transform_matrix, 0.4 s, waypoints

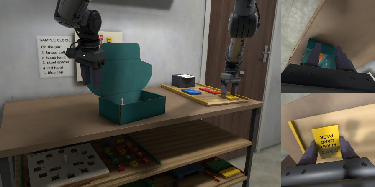R 276 -513 26, 0 0 -100, 14 99 0, 57. L 226 259 166, 23 -10 -97, 88 45 16, 40. Base. Camera -531 490 314, 85 -48 -23, -49 -87 1
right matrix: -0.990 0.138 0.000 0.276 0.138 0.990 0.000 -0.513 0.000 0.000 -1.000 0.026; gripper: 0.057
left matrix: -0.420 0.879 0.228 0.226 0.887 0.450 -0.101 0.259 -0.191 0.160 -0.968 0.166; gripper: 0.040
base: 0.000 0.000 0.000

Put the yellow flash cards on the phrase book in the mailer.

right matrix: -0.995 -0.097 0.001 0.278 -0.097 0.995 0.002 -0.490 -0.001 0.001 -1.000 0.094; gripper: 0.051
